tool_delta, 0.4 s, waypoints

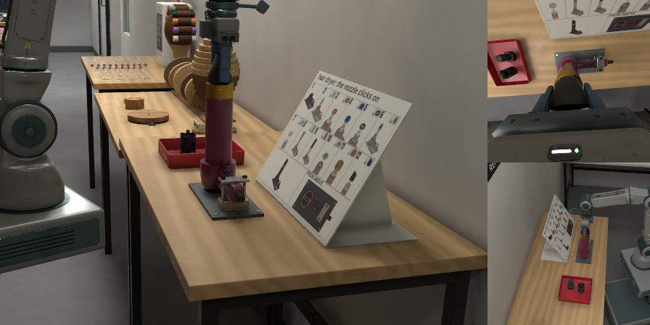R -44 202 1404, -1 100 0, 29 0 -96, 58. Base. Camera 471, 1 27 96, 100 -3 0

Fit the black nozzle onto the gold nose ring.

R500500511500500500490 B500500500
